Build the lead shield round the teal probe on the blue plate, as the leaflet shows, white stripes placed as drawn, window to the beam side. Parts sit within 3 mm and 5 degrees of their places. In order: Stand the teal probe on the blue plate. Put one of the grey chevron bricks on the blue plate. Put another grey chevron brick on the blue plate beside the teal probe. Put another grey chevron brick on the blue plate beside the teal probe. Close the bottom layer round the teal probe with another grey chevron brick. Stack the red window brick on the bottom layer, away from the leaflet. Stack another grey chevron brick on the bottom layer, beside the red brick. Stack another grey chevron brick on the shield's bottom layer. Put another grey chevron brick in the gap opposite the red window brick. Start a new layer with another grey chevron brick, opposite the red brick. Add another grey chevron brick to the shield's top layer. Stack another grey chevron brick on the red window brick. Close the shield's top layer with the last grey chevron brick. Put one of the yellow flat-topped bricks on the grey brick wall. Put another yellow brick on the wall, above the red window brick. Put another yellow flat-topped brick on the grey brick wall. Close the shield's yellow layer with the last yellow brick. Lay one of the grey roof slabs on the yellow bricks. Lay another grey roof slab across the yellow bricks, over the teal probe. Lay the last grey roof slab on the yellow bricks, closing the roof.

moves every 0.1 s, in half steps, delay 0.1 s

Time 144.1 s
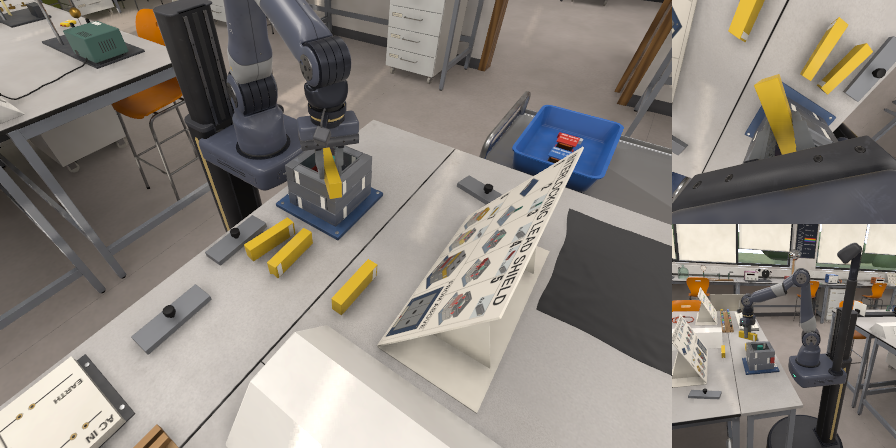C546 R498617405500600500405500469025e454519469

R527484593501446498500
R527488590503448500500
R525492584502454501500
R519496567500462500500
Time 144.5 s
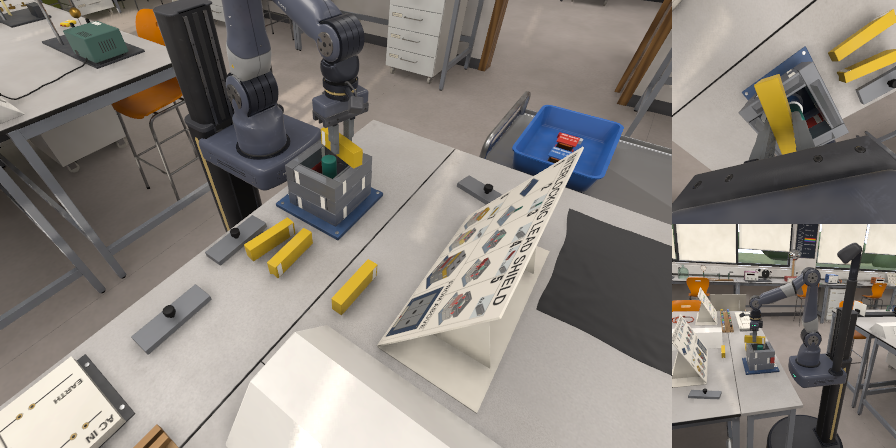C546 R504616426500600500425500434025e449518478

R514498548501472498500
R508500529501482498500
R505500514500492500500
R501496506500496500500
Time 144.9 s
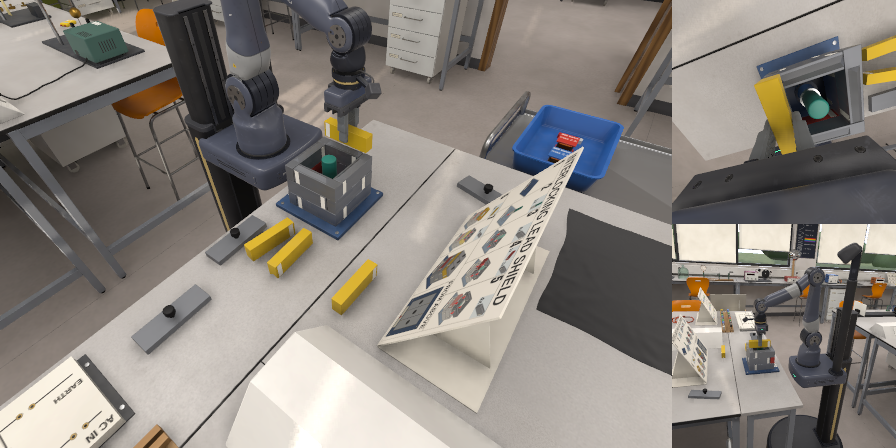C546 R507617435500600500438500421025e448518480

hold
hold
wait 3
R498494499
hold
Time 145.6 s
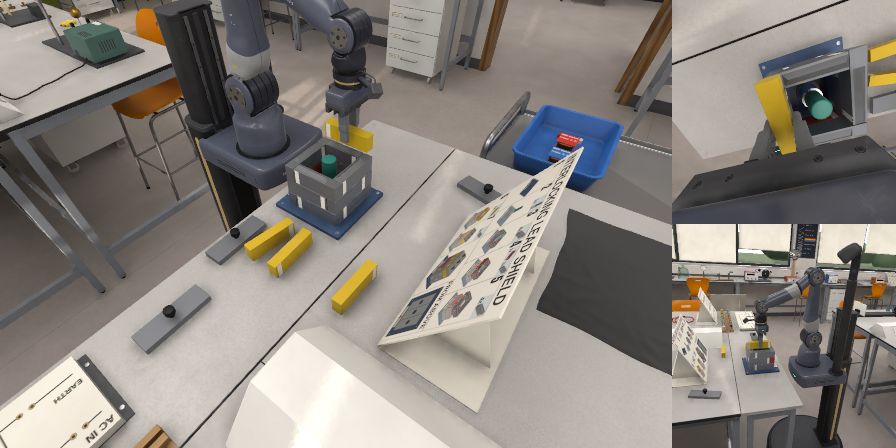C546 R508618436500600500439500421025e448518480

hold
hold
R499494502
R499500502
R499508502
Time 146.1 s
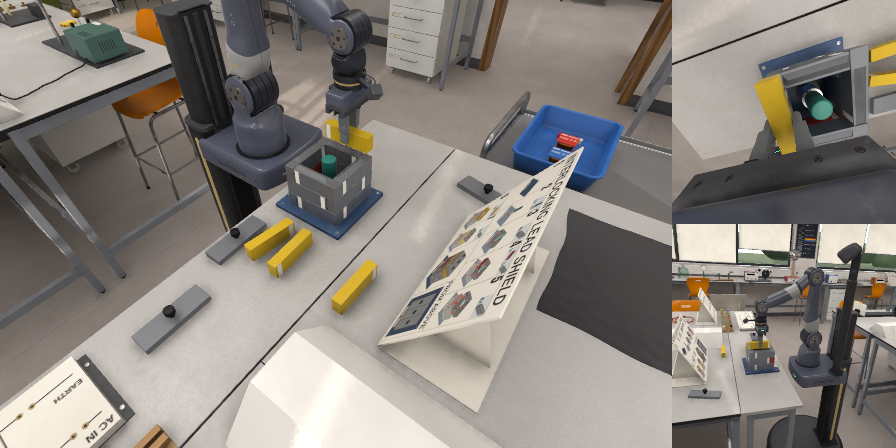C546 R508618436500600500439500421025e448518480

R499514502
R499514502
R499510502
R499502502
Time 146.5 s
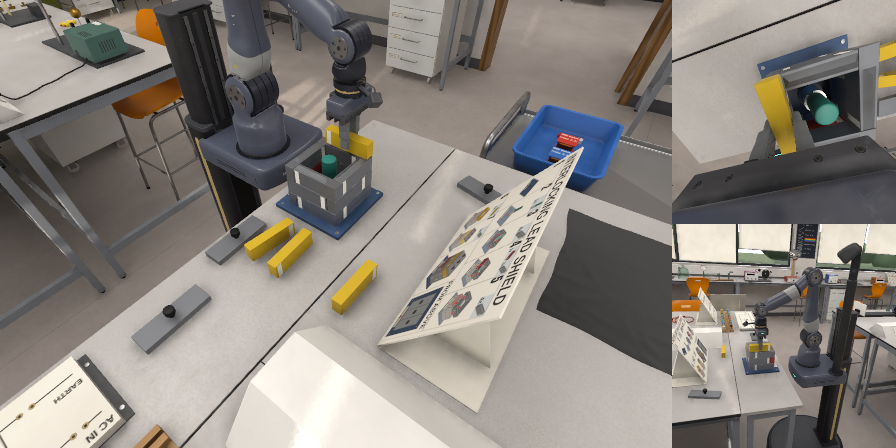C546 R508623436500600500439500421025e450518478

R498496499
R497496500
hold
hold
R498492499500500500500
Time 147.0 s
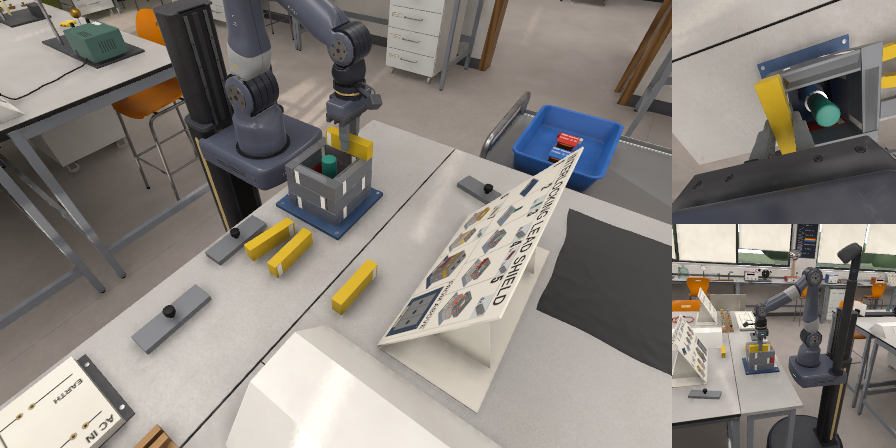C546 R508624436501600500439500421025e451518478

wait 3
R500500500500500500515
hold
hold
R497500500
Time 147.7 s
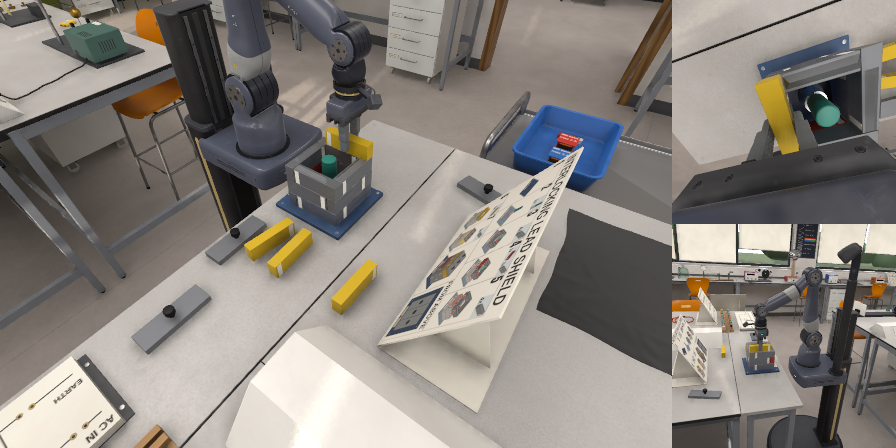C546 R508623436501600500439500421034e451518478

hold
R497492500
R499480502
R498462499500502500500
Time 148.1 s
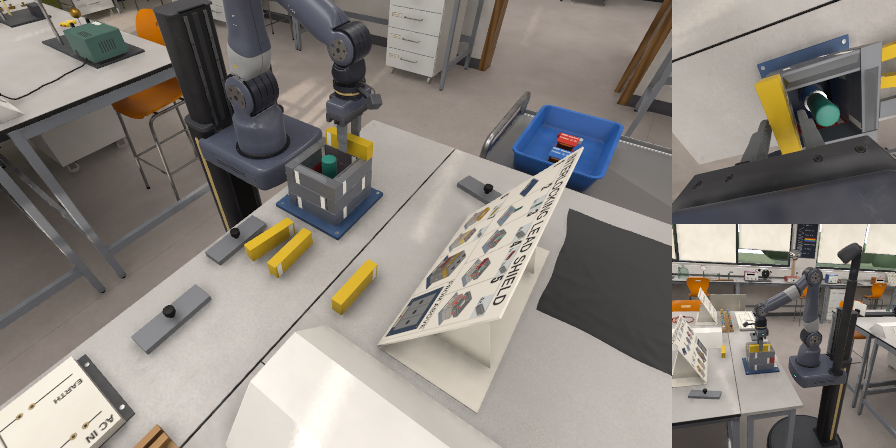C546 R508622436500600500439500421040e450518479

R498444496500504500500
R487452480502514501500
R474472458502530501500
R462496434500548500500
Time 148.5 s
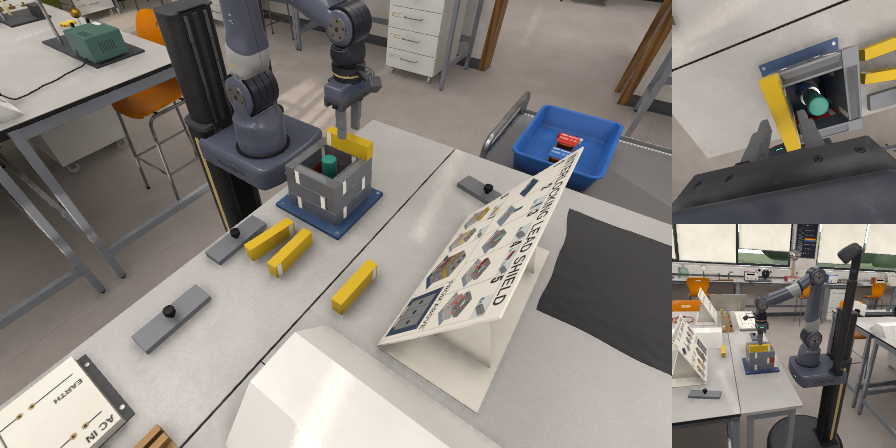C546 R506613433500600500433500426040e447518481

R453514419499562502500
R446524412499568502500
R447528410500568500500
R446530409500568500500
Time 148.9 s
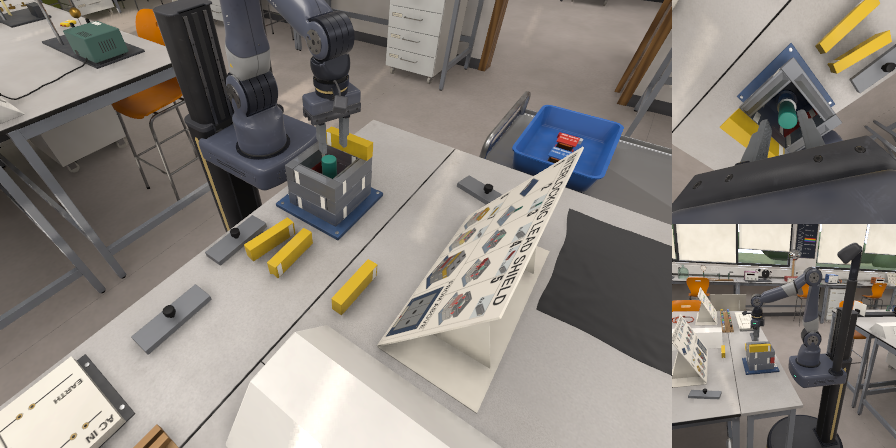C546 R495616415500600500407500464040e450518473

R444530408497570500500
R444530408497570500500
R446530409499568502500
R449536414499564502500
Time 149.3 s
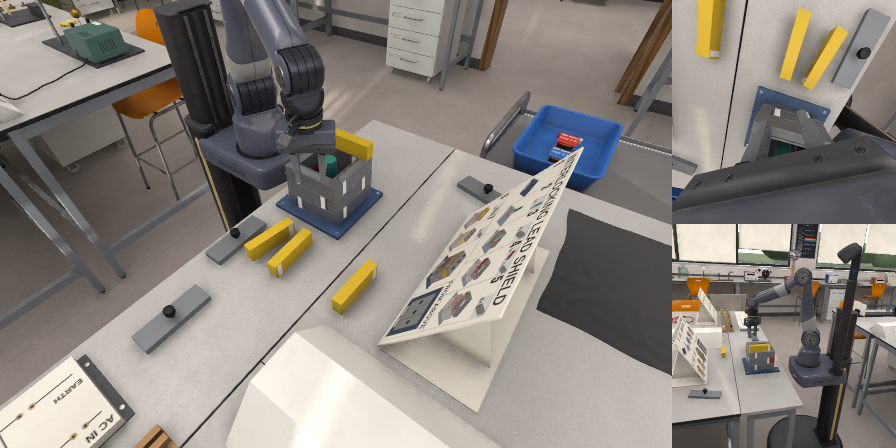C546 R485622398501600500401501510040e453520463

R453542419499562502500
R464556438499548502500
R476572459497530500500
R487570480497516500500
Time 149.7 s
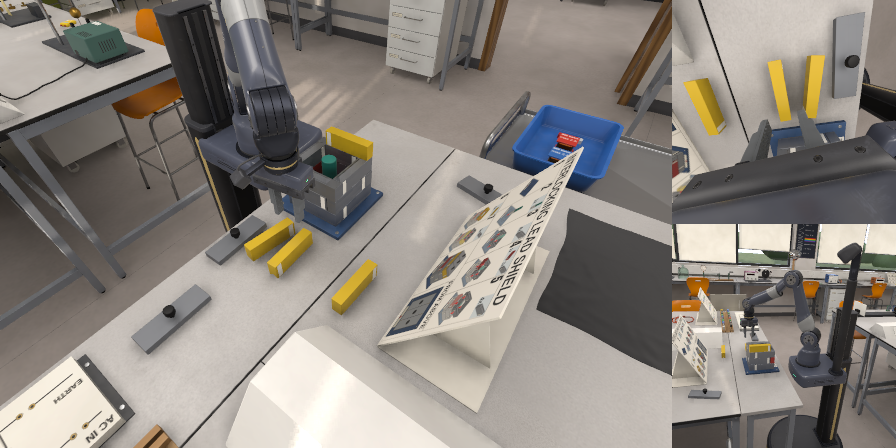C546 R474633380500600501416500554040e454527444

R495552494
R498532499
R500518500
R500508500
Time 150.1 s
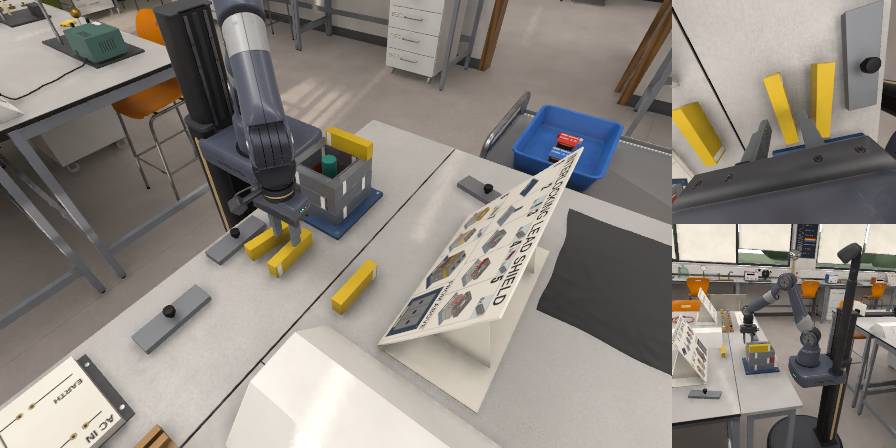C546 R473644378500600500418500558040e455530439

hold
hold
R499498502500502500500
hold
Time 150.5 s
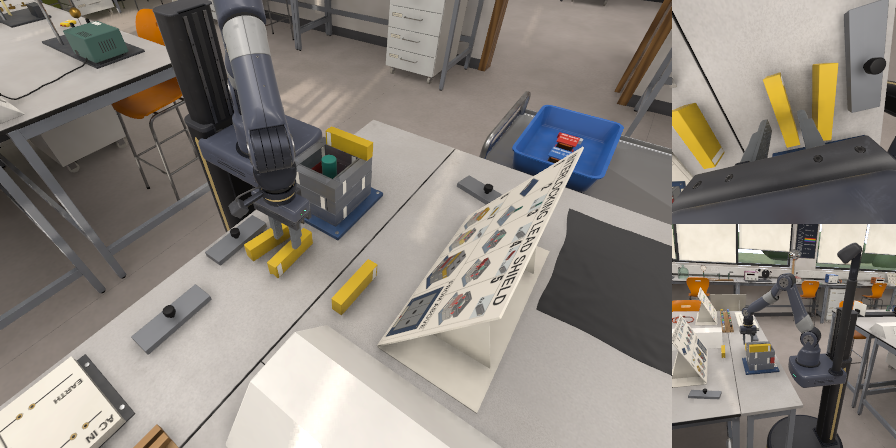C546 R473644378500600500419500558040e455530439

R500502500
R500514500
R502528501
R500544503
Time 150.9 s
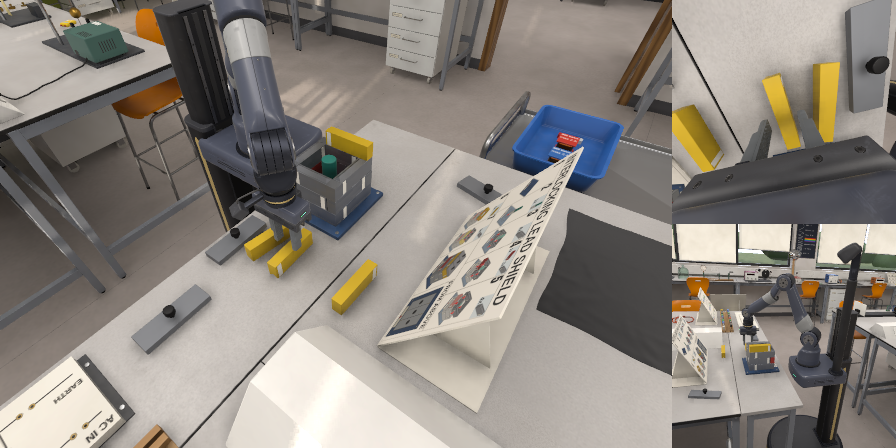C546 R473648378500600500419500558040e456531437

R499550502
R499542502
R500524500
hold
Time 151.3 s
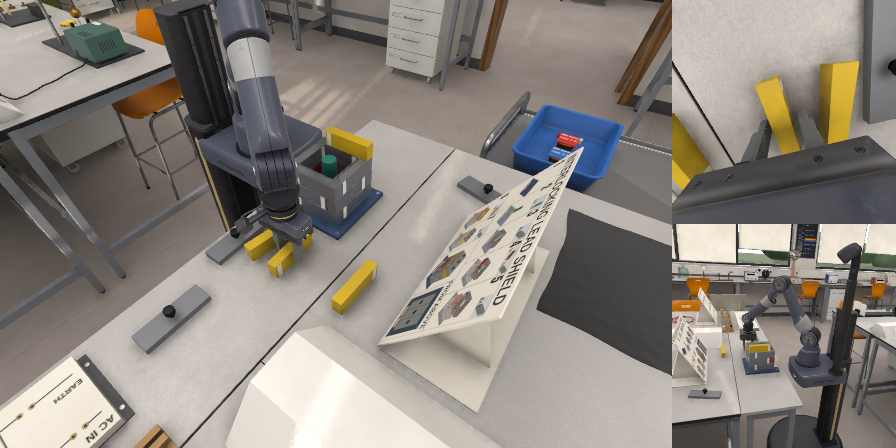C546 R473656378500600500419500558040e457534433

hold
R499498502
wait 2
R499500502500500500460
hold
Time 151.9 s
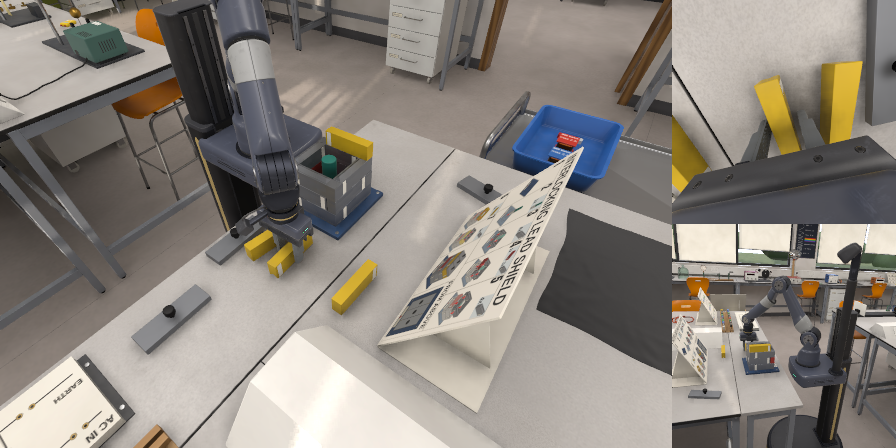C546 R473657378500600500419500558040e458535432

hold
hold
hold
R499490502
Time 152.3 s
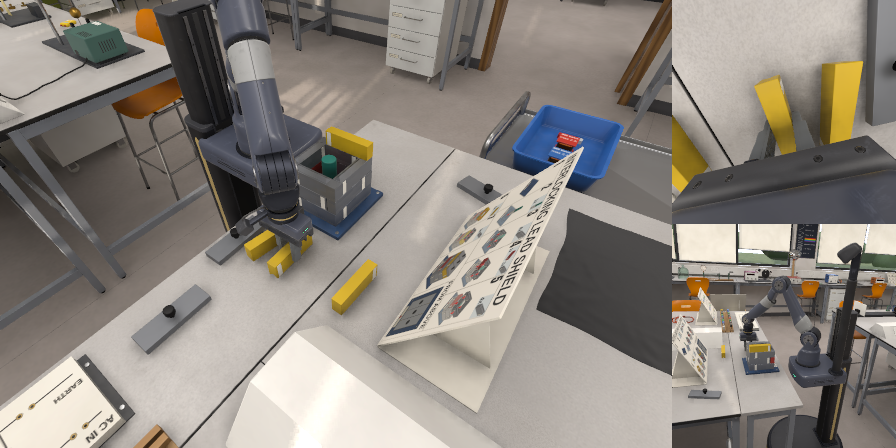C546 R473657378500600500419500558025e457535432

R499478502
R500448500
R502416501
R502388507
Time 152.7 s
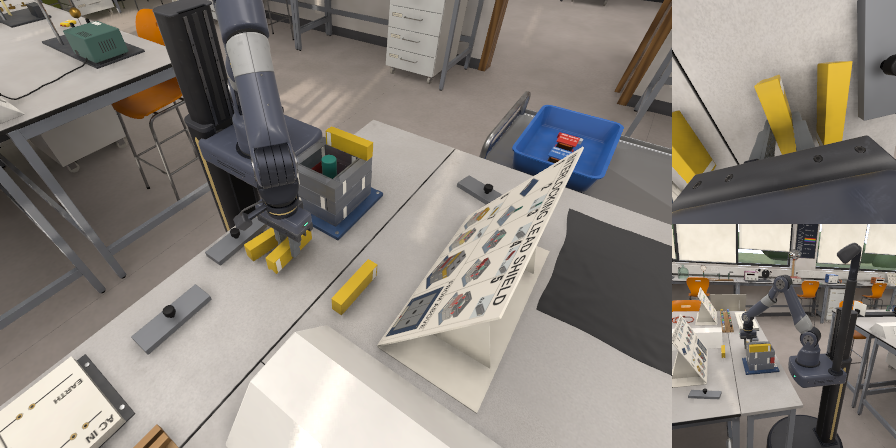C546 R473648378500600500419500558025e456531437

R502380514
R504390528500502500500
R506408545
R511430566
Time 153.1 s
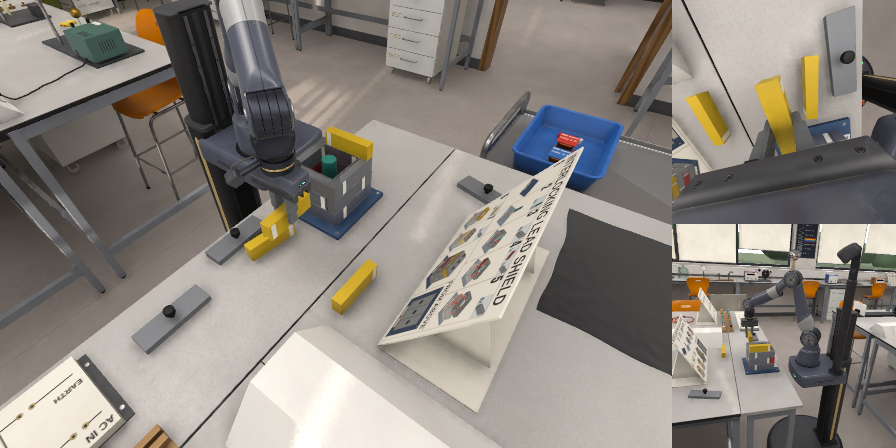C546 R474626384500600500419500559025e453523453

R515446586
R517456598500502500500
R516452602
R516450602
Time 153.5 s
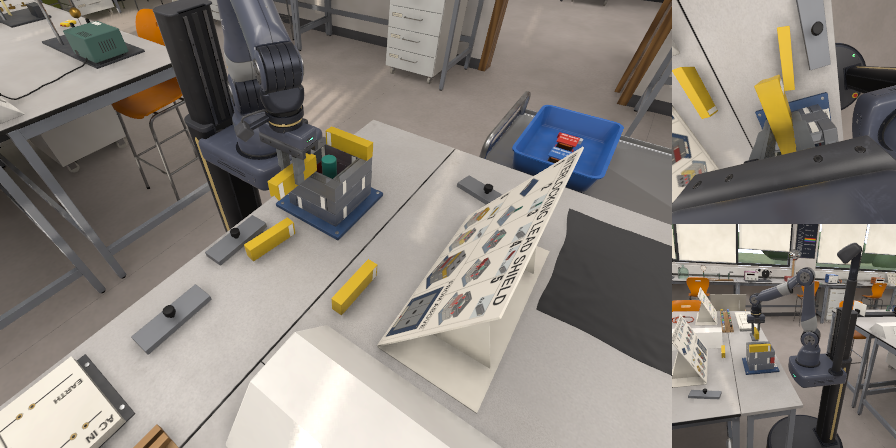C546 R478616405500600500420500560025e448518473

R517452600500502500500
R517460600
R517470598
R513482585501502498500
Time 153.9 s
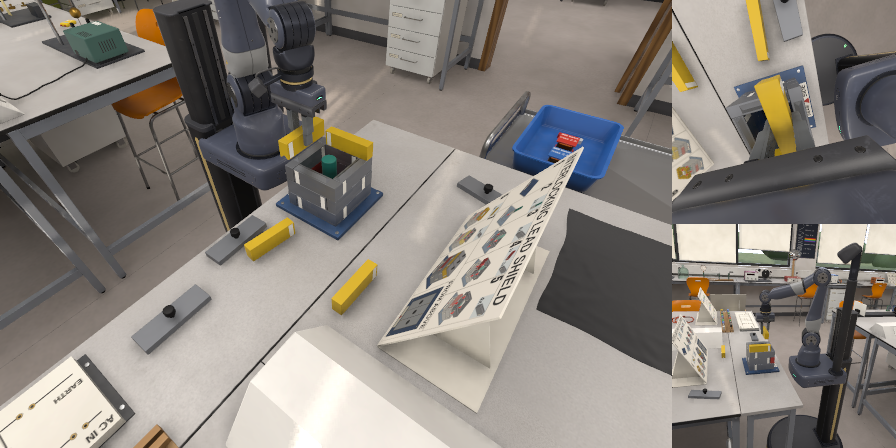C546 R482609427499600499420500561025e438518491

R511494571
R508500546
R504502521
R502500507
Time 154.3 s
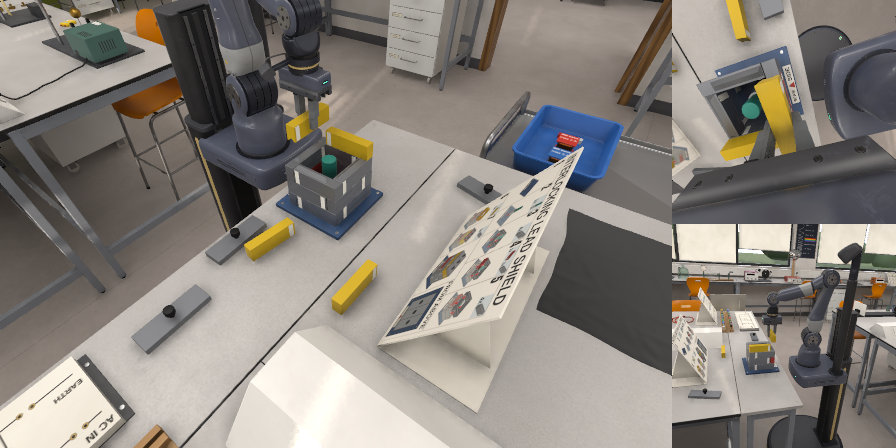C546 R484610438500600500421500561025e432519496

hold
hold
R500498500
R500506500
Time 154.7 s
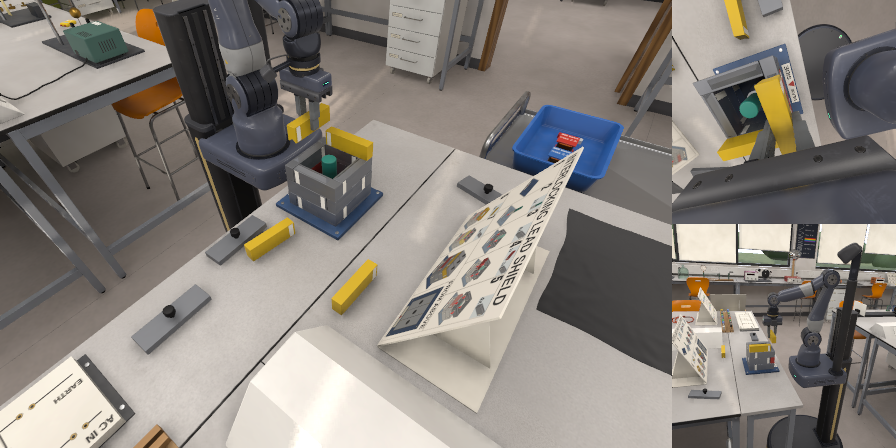C546 R484611438500600500421500561025e432519496

R500516503
R502524501500498500500
R500530500
R500530497
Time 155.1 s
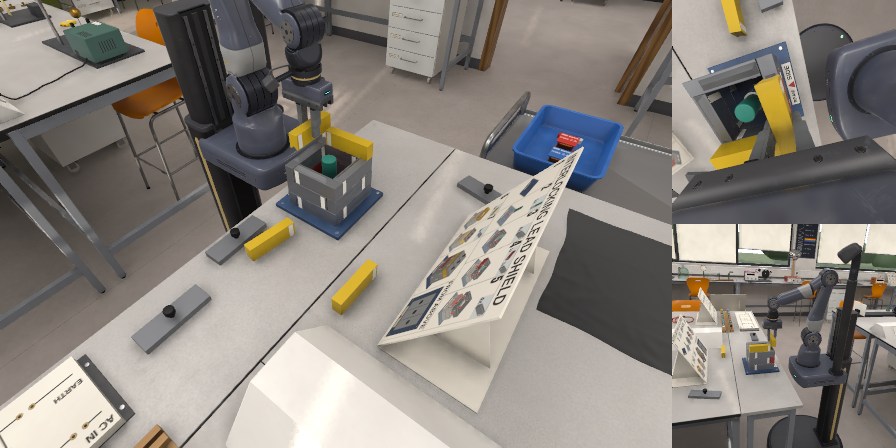C546 R485618438500600500420500561025e435518493

R501524496
R501516496
R500506497
R498500499
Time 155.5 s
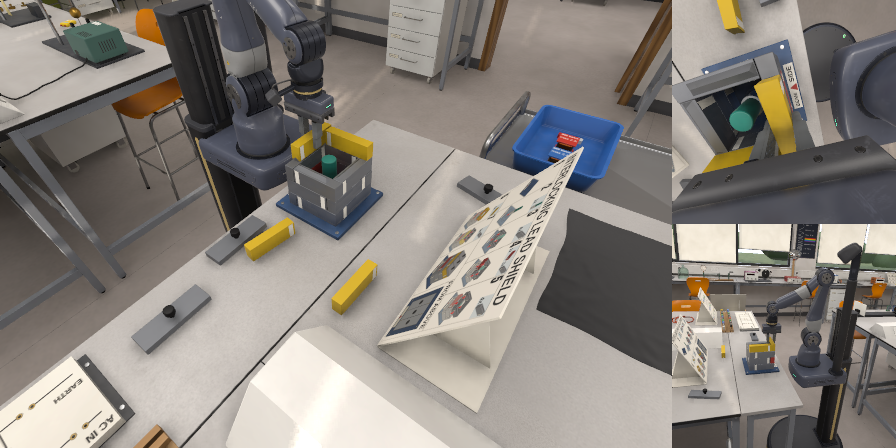C546 R485624438500600500420500561025e438518489

hold
hold
R500492500
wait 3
R498500499500500500515
hold
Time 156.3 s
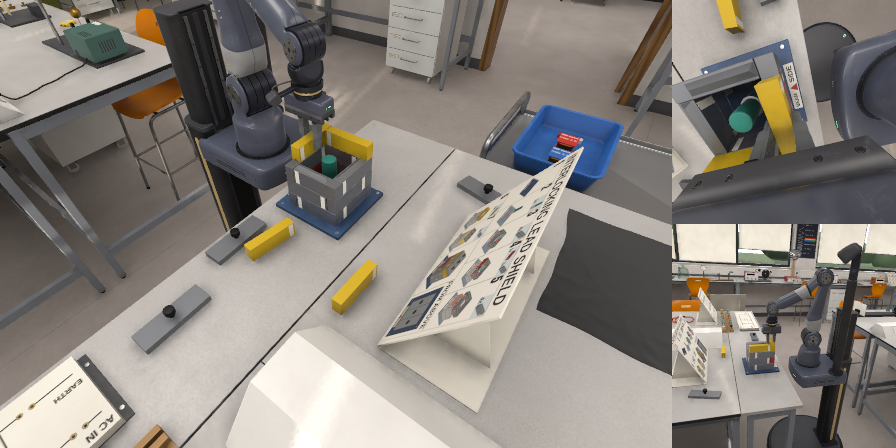C546 R485624438500600500420500561026e438518489

hold
hold
R499496502
R499486502
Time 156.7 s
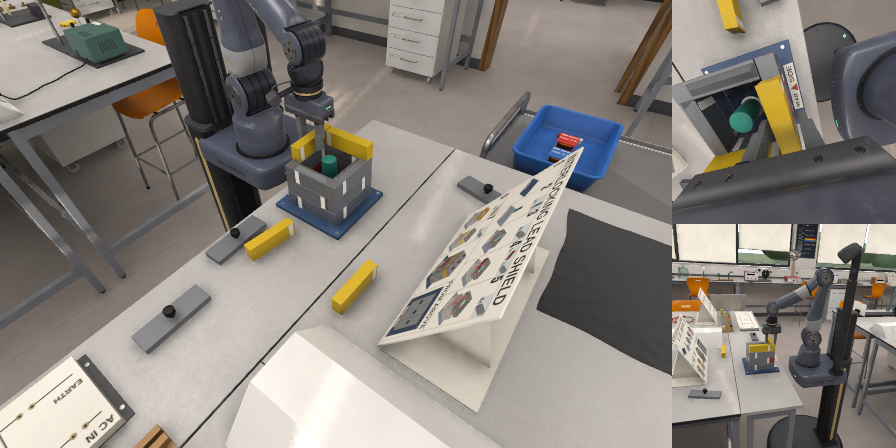C546 R485624438500600500420500561040e438518489

R498468499
R498442499
R496428492500502500500
R490436477
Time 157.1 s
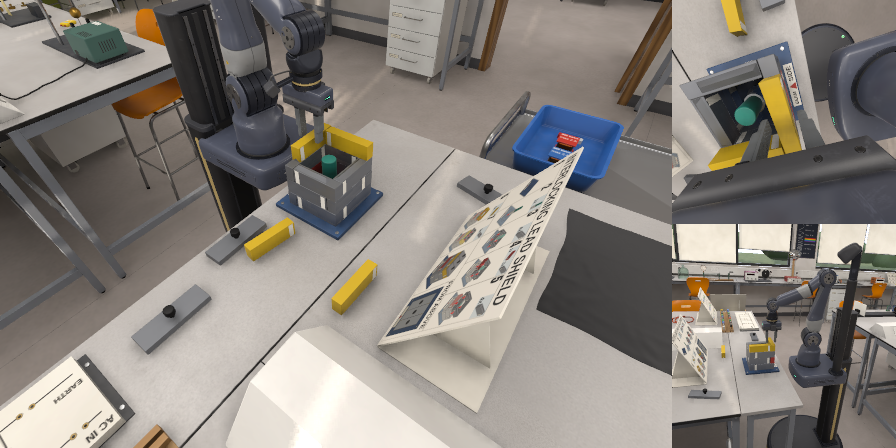C546 R485614438500600500421500561040e433519495

R481456458500504500500
R471494438500506500500
R462528421500508500500
R458554416502508501500
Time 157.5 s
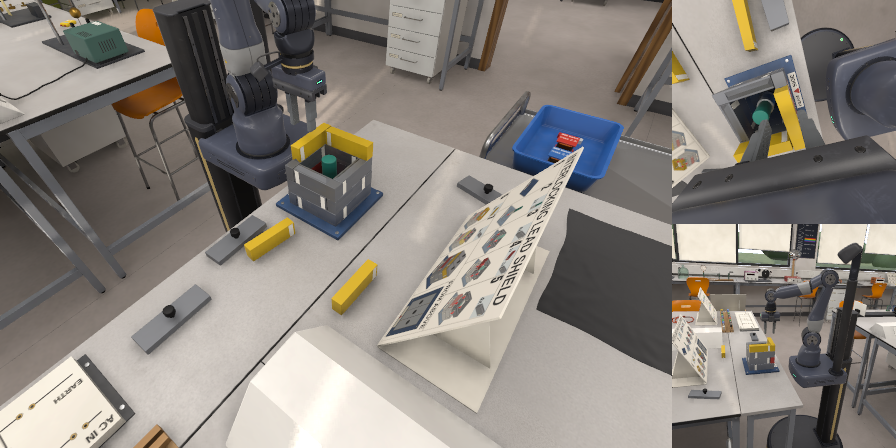C546 R479608427500600500423500564040e438518491

R460568417499508502500
R460578420499508502500
R461582423500506500500
R463580422498506499500
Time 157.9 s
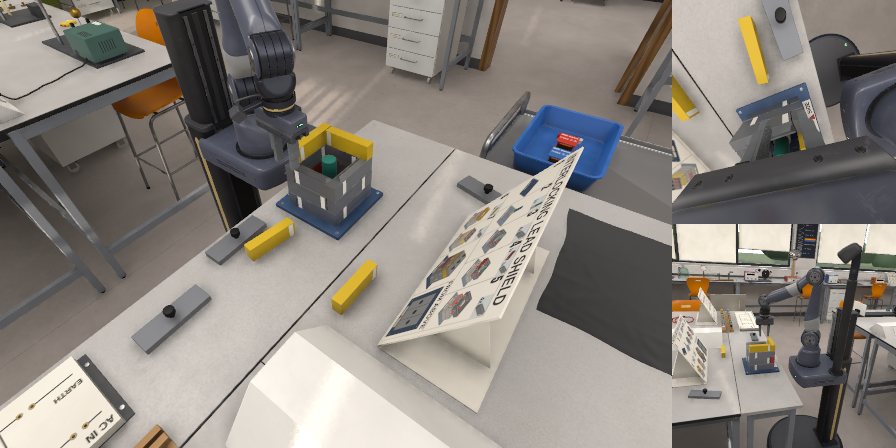C546 R470624409500600501427499568040e447518472

R464574425497508500500
R466562432497506500500
R471552443497506500500
R479540459
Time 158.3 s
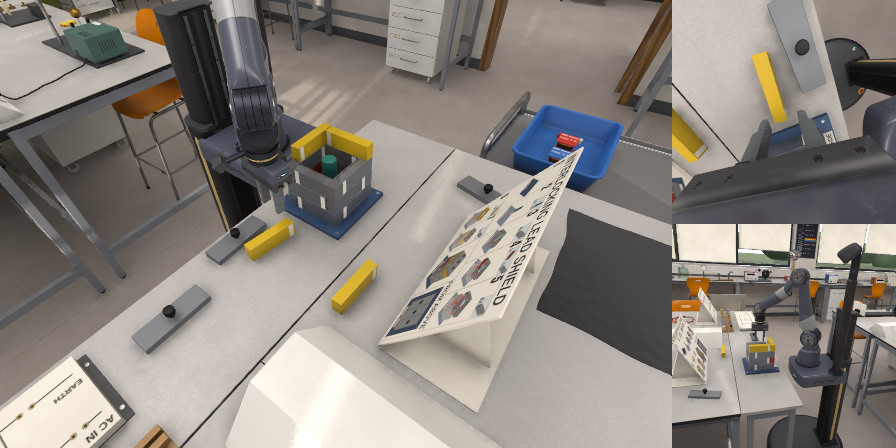C546 R462639393500600501430500572040e449523452

R488530473499502502500
R496516489
R500506497
hold
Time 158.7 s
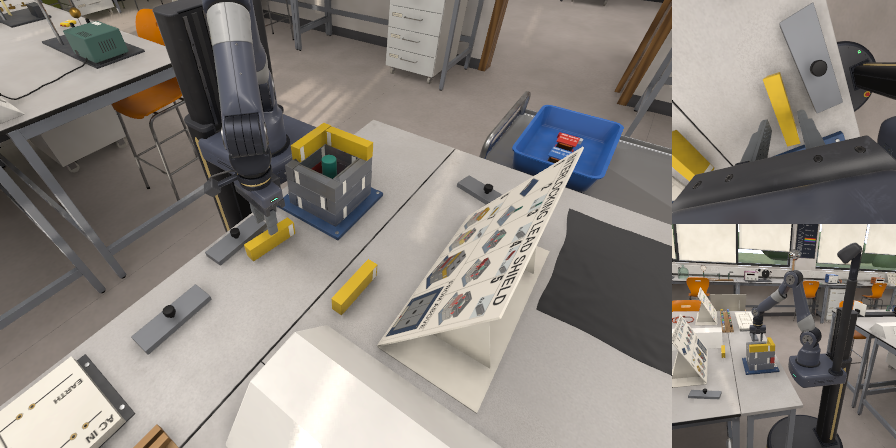C546 R460644388500600500431500573040e450525447

hold
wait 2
R500512503
R500528503
R500544500
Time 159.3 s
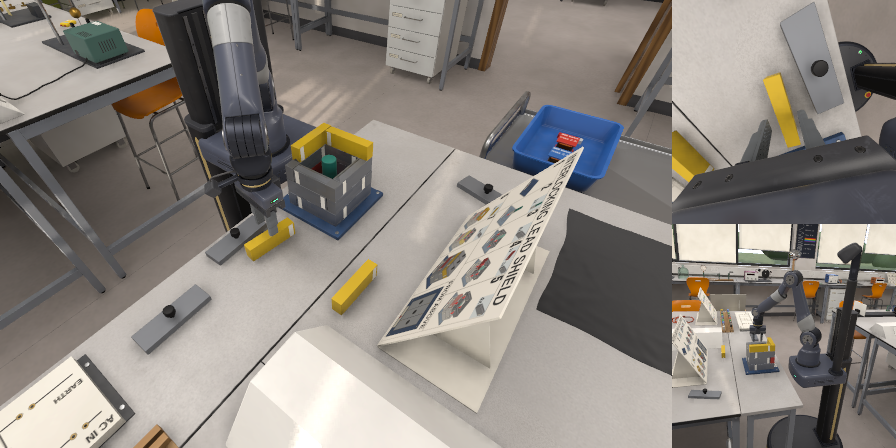C546 R460646388500600500431500573040e450526445

R500552500
R499544502
R499526502
R499510502
